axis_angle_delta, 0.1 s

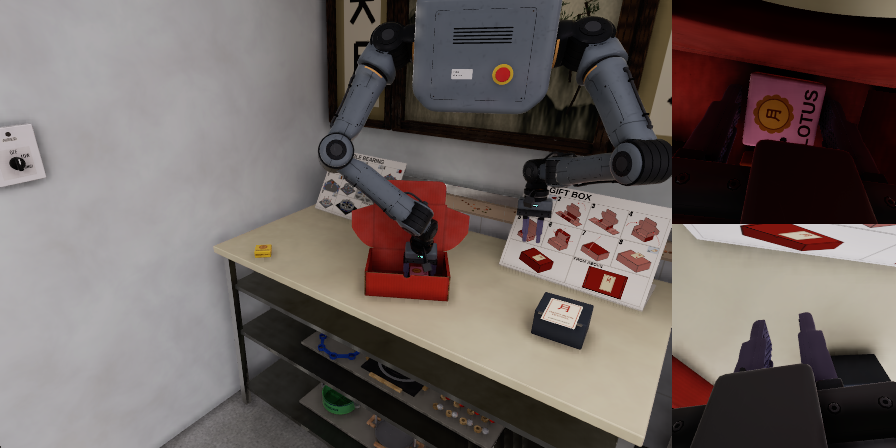R 95 -200 945, -11 -4 -99, -10 -99 5, 27. L -3 124 821, 36 6 -93, 16 -99 0, 72. Base. Camera -1285 -37 1533, 87 30 -39, 32 -95 -2

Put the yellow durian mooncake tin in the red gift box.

right position: 0.0 0.0 0.0
left position: -0.4 0.0 1.1
base: 0.0 0.0 0.0
